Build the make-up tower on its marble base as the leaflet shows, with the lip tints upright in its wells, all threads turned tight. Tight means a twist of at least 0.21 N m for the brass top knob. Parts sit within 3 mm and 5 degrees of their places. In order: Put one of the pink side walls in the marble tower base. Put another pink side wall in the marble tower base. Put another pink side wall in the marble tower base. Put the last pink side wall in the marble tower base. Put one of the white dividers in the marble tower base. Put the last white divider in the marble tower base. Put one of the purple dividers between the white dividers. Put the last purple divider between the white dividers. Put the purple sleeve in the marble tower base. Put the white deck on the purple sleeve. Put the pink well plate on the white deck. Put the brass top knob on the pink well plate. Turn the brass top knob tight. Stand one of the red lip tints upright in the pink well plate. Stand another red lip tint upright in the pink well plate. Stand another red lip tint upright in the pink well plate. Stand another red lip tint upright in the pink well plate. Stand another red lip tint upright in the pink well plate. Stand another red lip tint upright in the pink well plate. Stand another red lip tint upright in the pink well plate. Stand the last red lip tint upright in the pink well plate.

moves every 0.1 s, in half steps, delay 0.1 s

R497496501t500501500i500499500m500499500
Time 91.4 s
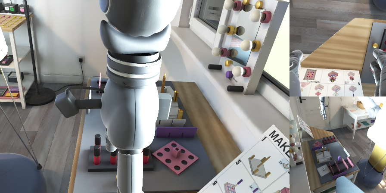C530 R502577309500600500486500599152t500408677i515590678m485590678e395466299

R494494506500496500500t500509500i500491500m500491500
R488492513500490500500t500512500i500488500m500488500e498486508
R478486524500480500500t500511500i500489500m500489500e489468515
R468478534500470500500t500509499i500490499m500490499e481466515
R463476538500466500500t500507499i500489499m500489499e477476507
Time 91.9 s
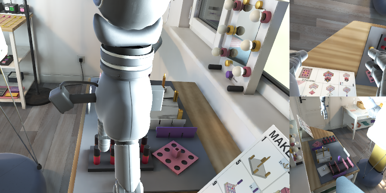C530 R498575313500600500472500596132t500422677i515576679m485576679e392460301

R463478538500464500500t500506500i500489500m500489500
R465480537500464500500t500506500i500488500m500488500
R465480537500464500500t500507500i500488500m500488500
R463478538502464501500t500508500i500488500m500488500
R463476538502466501500t500508500i500488500m500488500
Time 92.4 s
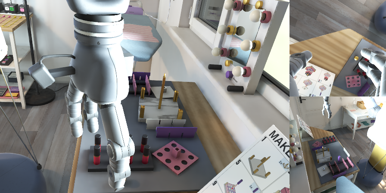C530 R489570323501600500442500581103t500432677i515558678m485558678e383455302

R463478538500466500500t500509500i500488500m500488500
R464478541499464502500t500509500i500488500m500488500
R470482535501470503500t500509500i500488500m500488500
R478486524502478501500t500509500i500488500m500488500
R485490514500488500500t500509500i500488500m500488500
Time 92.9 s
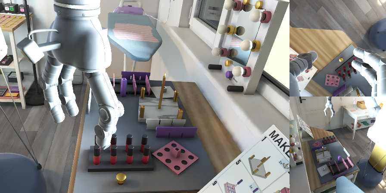C530 R481566332500600500421500562073t500445677i515541678m485541678e377451303

R492494506500494500500t500511500i500488500m500488500
Rt500512500i500488500m500488500
Rt500512500i500488500m500488500
Rt500512500i500489500m500489500
R497496503t500512500i500495500m500495500
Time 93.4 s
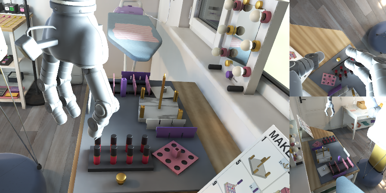C530 R480565332500600500420500559040t500462677i515524678m485524678e377450303

Rt500512500i500496500m500496500
R496494505t500512500i500498500m500498500
R496492505t500503499i500496499m500496499
Rt500510496i500490497m500490497
R497496503t500502499i500498499m500498499
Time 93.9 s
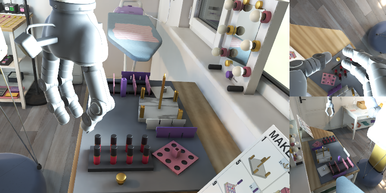C530 R480565333500600500420500559020t500475676i515518677m485518677e377450304

Rt500512497i500493498m500493498
Rt500498502i500505502m500505502
Rt500501500i500500501m500500501 B499501503
Rt500497503i500505502m500505502 B497505511
B494511522
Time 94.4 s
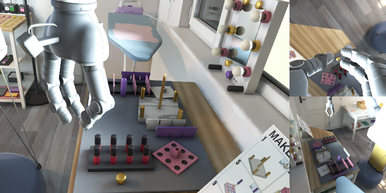C530 R481565335500600500419500558014t500480675i515517678m485517678e378450305

Rt500499501 B491516533
B488521544
Ri500501500m500501500 B486525554
B483529562
B481532569
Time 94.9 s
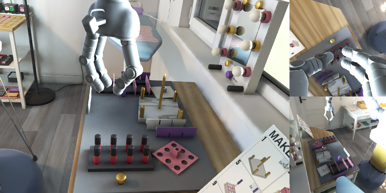C530 R493565376500600500410500543018t500479676i515519678m485519678e397450328

B479534575
B478535577
B478536579
B478537579
B479535576
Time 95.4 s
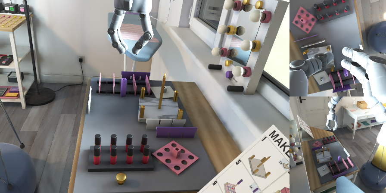C530 R496565445500600500401500516018t500479676i515519678m485519678e418450371

B480533572
B482530566
B484527557
B487523548
B490518538
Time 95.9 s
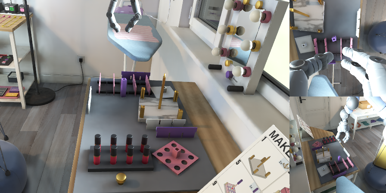C530 R484565499500600500400500493018t500479676i515519678m485519678e425450410

B493513527
B496507515
hold
hold
hold
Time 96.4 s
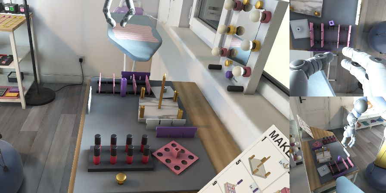C530 R480565511500600500401500487018t500479676i515519678m485519678e426450418

hold
hold
R495516496499500502500
R494542492499500504500
R495572490499500504500
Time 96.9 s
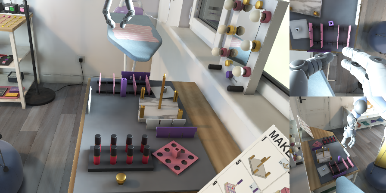C530 R480569510498600499401498487018t500479676i515519678m485519678e428452418

R495592494501500504500
R495604496
R495606496
R494606498500502500500
R494604498
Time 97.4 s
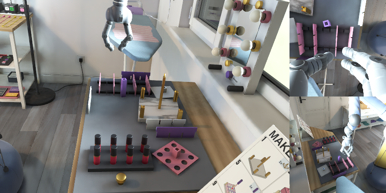C530 R479597509496600499401496488018t500479676i515519678m485519678e438466419

R496606499
R498598499
R496578499
R496550499
R496524501
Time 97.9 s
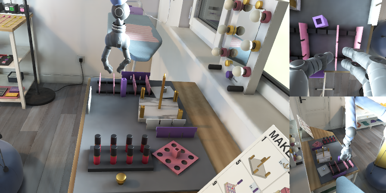C530 R479621509496600499401495488018t500479676i515519678m485519678e447478422

R497508501
hold
hold
hold
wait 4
R497510501
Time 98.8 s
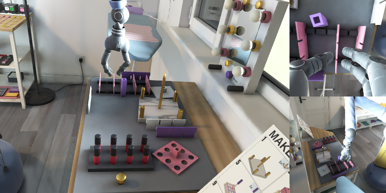C530 R479623509496600500401496488018t500479676i515519678m485519678e447479422

R497526501
R497536501
R497536501500498500500
R498534499
R496528499
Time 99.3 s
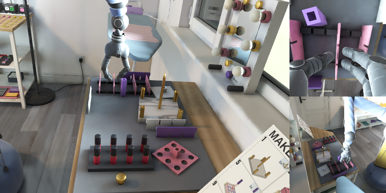C530 R479632509496600499401495487018t500479676i515519678m485519678e450484426

R496514499
R498502499
hold
Rt500504500i500495500m500495500
Rt500505500
Ri500495500m500495500
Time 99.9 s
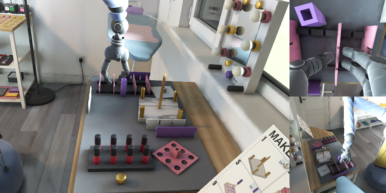C530 R479634509496600499401496487012t500482676i515516678m485516678e451485426

Rt500505500i500494500m500494500
Rt500505500i500494500m500494500
Ri500494500m500494500
Rt500505500i500495500m500495500
Rt500503498i500497498m500497498
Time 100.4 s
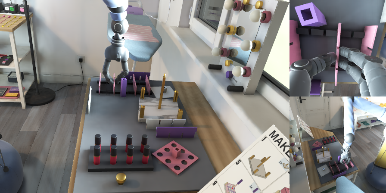C530 R479634509496600499401496487001t500486677i515511679m485510679e451485426

Rt500510495i500492496m500493496
Rt500516492i500488494m500488494
Rt500516492i500487494m500487494
hold
hold
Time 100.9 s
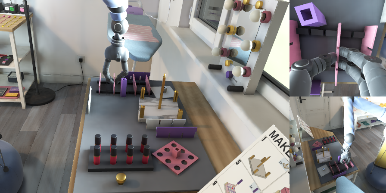C530 R479634509496600499401496487000t500488676i515509678m485509678e451485426

R498476499t500515493
R498454499
R501424498
R506404495
R518396491500502500500
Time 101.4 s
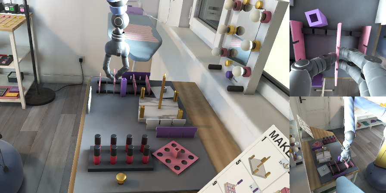C530 R480623509496600500401496487000t500488676i515509678m485509678e446478422

R532400485
R549414478
R565428473500502500500
R579446464500504500500
R586462460500504500500
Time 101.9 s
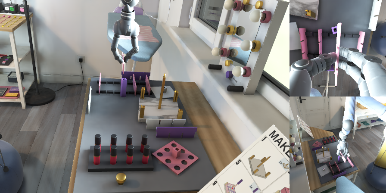C530 R493600503496600501401496489000t500488676i515509678m485509678e440469419

R589478459498504499500
R591488460499504497500
R592496460501504498500
R591500458501504498500
R594500456501506498500
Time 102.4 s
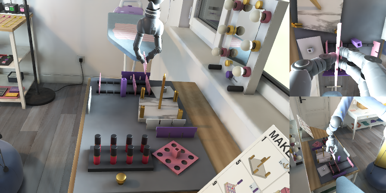C530 R518597493495600501400495493000t500488676i515509678m485509678e443470425

R591500458
R591502458501504498500
R588504454501504498500
R573516443501504496500
R558532430501504496500
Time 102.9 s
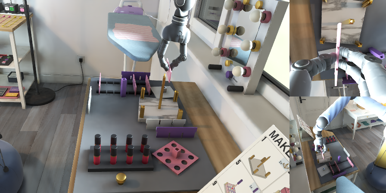C530 R545600479495600503400495497000t500488676i515509678m485509678e450474436

R537548422501504498500
R524554426501504498500
R512552449
R503542476
R498522493
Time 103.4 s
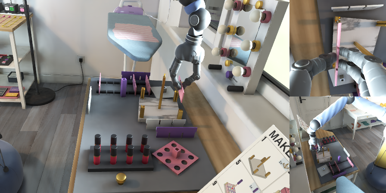C530 R552612464495600504400495500000t500488676i515509678m485509678e453484433

hold
hold
hold
hold
R496504499499500502500
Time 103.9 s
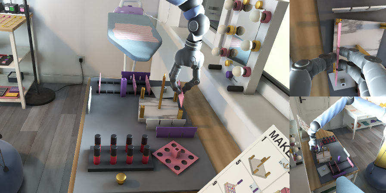C530 R552614464495600503400495500000t500488676i515509678m485509678e453485432

R496510499
R496510501501502503500
R496506501
R496504499500500500500
R497502497
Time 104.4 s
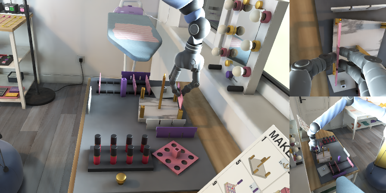C530 R552617463494600503400493501000t500488676i515509678m485509678e455487434

R496500499496500499500
R497502503492500499500
R496510505
R497518503
R496528499
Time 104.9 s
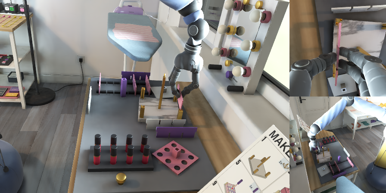C530 R552620464494600499400494501000t500488676i515509678m485509678e456487437

R496534499
R496534499
R498524499
R496514499
R496506501
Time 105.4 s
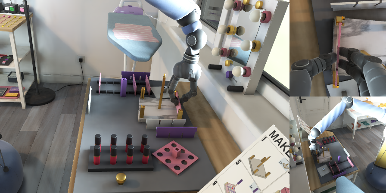C530 R552629464493600499400493501000t500488676i515509678m485509678e458492437

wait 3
Rt500508497i500493498m500494498
Rt500499500i500499500m500499500
Rt500498500i500501500m500501500
Rt500497500i500503500m500503500
Rt500497500i500504500m500504500
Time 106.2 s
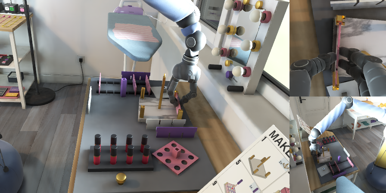C530 R552630464494600500400494501002t500486676i515511678m485511678e458492437

Rt500495500i500507500m500507500
Rt500496500
Ri500504500m500504500
hold
hold
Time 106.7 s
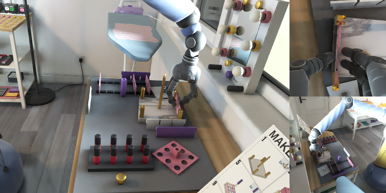C530 R552630464494600500400494501014t500481676i515517678m485517678e458492437

R498486499
R497466501
R503446518498498499500t500498501i500502500m500502500
R511438543
R507452569500496500500
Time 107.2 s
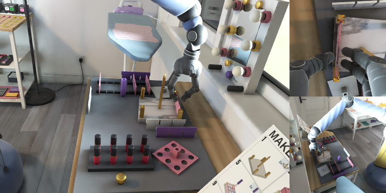C530 R554619470494600499400494499017t500480677i515519678m485519678e457487441

R486484584500494500500t500499500
R459504583501492498500
R432508577501492498500
R417506570503494499500e493496481
R415504570503494499500e495500482
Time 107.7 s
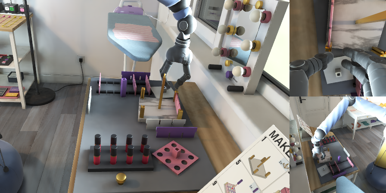C530 R540621491495600499400495493018t500479677i515519678m485519678e456482443

R417506568502494501500e500502494
R417508570500494500500e502502501
R429512557500494500500e503504505
R450518539
R471516520501498503500
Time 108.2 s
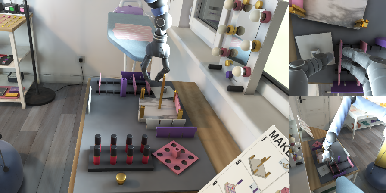C530 R523625505496600498401496488018t500479677i515519678m485519678e455481442

hold
R497498501
R498496499
hold
R498504499
R498522499503500499500
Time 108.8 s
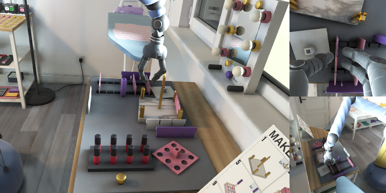C530 R522626506495600499401495488018t500479677i515519678m485519678e455482442

R497534501
R496536499
R497526501
R498510499
R496498499
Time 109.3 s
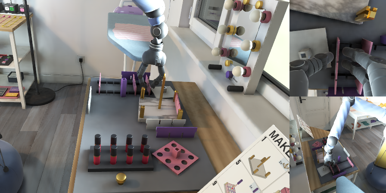C530 R522635506496600500401496488018t500479677i515519678m485519678e457486443

Rt500504500i500495500m500496500
Rt500505500m500495500
Rt500505500i500494500m500495500
Rt500505500i500494500m500495500
Rt500505500i500494500m500495500
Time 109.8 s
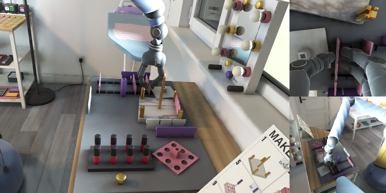C530 R522635506496600500401496488008t500484677i515514678m485515678e457486442

Rt500505500i500494500m500495500
Rt500505500i500495500m500495500
Rt500503499i500497499m500498499
Rt500509495i500492496m500493497
Rt500515492i500487494m500489495
Rt500517491i500486493m500487494
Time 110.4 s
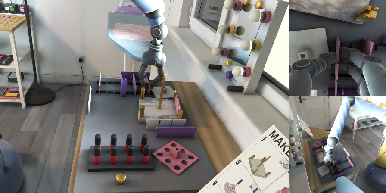C530 R522635506496600500401496488000t500489676i515509678m485510678e457486442

Rt500517492
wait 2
R498476499
R497456497
R494434479
R491422457498504499500
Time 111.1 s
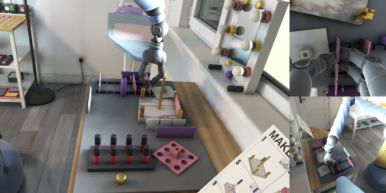C530 R522629505496600500401496488000t500489676i515509678m485510678e455482439

R486430433497506501500
R484446419497506503500
R482456410497508503500e469468459
R484454407497508501500e465458466
R482450406496508501500
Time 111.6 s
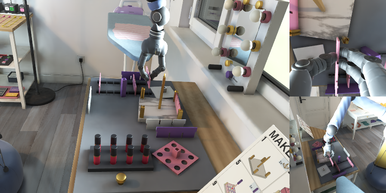C530 R519614486495600499400495494000t500489676i515509678m485510678e444473423

R481450408495508503500
R484452407497508503500
R483458409497508503500
R484498426497506501500
R487540448496504501500
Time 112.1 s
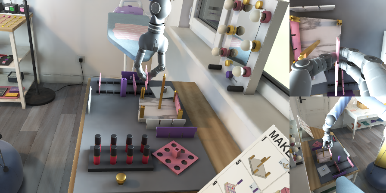C530 R515603461494600498400494501000t500489676i515509678m485510678e434468410

R495558471
R499548491
R496526499
hold
hold
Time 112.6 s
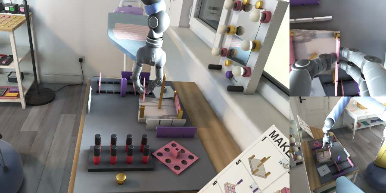C530 R514615456493600496400493502000t500489676i515509678m485510678e436473408

hold
hold
hold
R497498501
R499496502
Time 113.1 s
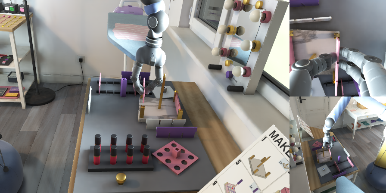C530 R514615456493600496400493502000t500489676i515509678m485510678e436473409

R497496501
hold
hold
R498496499
R498500499
R497506501502500501500
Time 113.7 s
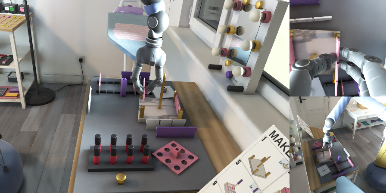C530 R515615456493600496400493502000t500489676i515509678m485510678e437473409

R496510501
R496510499
R496506501
R497504503
R497502501503502499500
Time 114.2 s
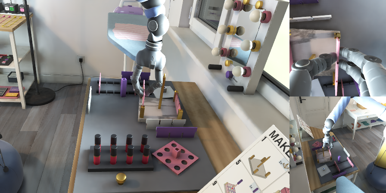C530 R514618456493600497400493502000t500489676i515509678m485510678e438475408

R499504497506502500500
R497508497508500501500
R497514497
R496522499503500499500
R498530499
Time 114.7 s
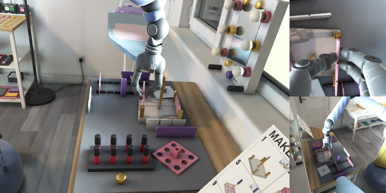C530 R514622456492600501400492503000t500489676i515509678m485510678e437479405

R496534499
R496532501
R496522501
R498512499
R498504499
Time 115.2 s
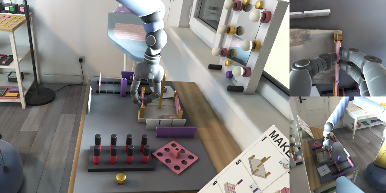C530 R514630456493600501400493503000t500489676i515509678m485510678e440484404

hold
hold
Rt500509496i500492497m500493497
Rt500501500i500499500m500499500
Rt500499500i500501500m500501500
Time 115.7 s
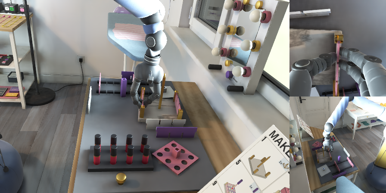C530 R514630456493600501400493503000t500488676i515510678m485511678e440484404

Rt500497500i500503500m500503500
Rt500496500i500504500m500504500
Rt500494500i500507500m500506500
hold
Rt500497500i500504500
hold
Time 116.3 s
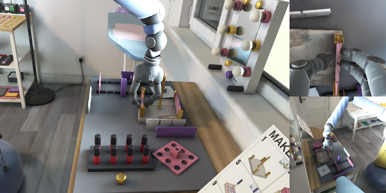C530 R514630456493600502400493503013t500481677i515517678m485517678e440485404

hold
R496488501
R496470501
R491446508500498500500
R478426522
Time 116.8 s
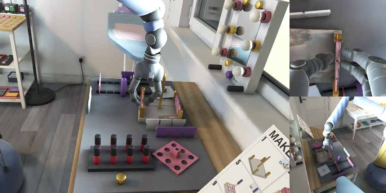C530 R513623457493600501400493502014t500481677i515518678m485517678e438481404

R463428545500496500500t500498500i500502500m500502500
R448456565500494500500
R447486580498494499500
R456502591498492499500e526510529
R472506594500492500500e536528532
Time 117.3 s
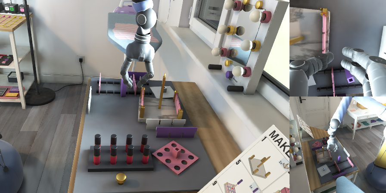C530 R503616475494600500400494497018t500479677i515519678m485519678e437475408

R488506591500494500500e540538534
R499504588503494499500e540530546
R507500584501494498500
R507500584501494498500
R508508580501494498500
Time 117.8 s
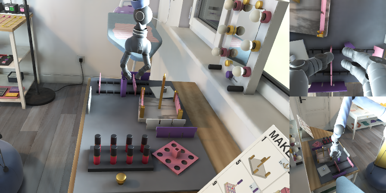C530 R503617498495600499401495491018t500479677i515519678m485519678e447478423

R507518578503494499500e530484589
R505528569503496499500e526482590
R503534543
R501534515
R500516500
